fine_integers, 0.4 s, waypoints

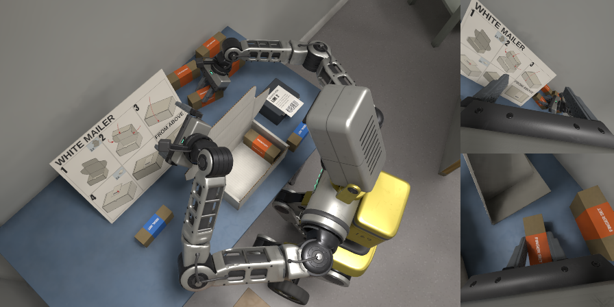R 591 -177 56, 30 48 -82, 84 -54 0, 38. L 509 119 371, 79 -34 -51, -5 -87 49, 110. Base. Camera 198 462 1217, 16 -38 -91, -89 -45 3
59138,-17664,5594,-24105,-13243,-7485,3773,50909,11927,37099,23651,2428,11860,11000,0,0,0

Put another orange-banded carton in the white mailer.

49357,-23562,16696,-27933,-9839,-6475,2788,50879,11932,37125,23648,2428,11864,11000,-23,-1,-1
